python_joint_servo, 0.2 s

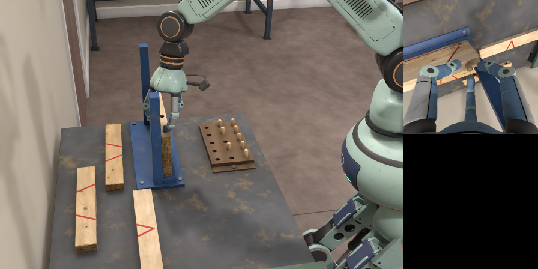R joints 6 32 90 21 46 -75, 560 5 181, 13 24 -96, 56 79 27, 33, tips 0 -29 148, 19 11 147, -19 11 146. Torso joints 270. Base. Camera 488 1095 876, -2 -83 -56, -100 2 1
arm.servo_j([0.100, 0.555, 1.575, 0.372, 0.798, -1.309])
arm.gripper.move(0.033)
arm.move_thumb(0.000, -0.029, 0.148)
arm.move_index(0.019, 0.011, 0.147)
arm.move_middle(-0.019, 0.011, 0.146)
torso.move(0.270)
base.move(0.000, 0.000, 0.000)

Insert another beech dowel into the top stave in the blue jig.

arm.servo_j([0.110, 0.525, 1.581, 0.355, 0.822, -1.301])
arm.move_thumb(0.000, -0.027, 0.148)
arm.move_index(0.019, 0.011, 0.146)
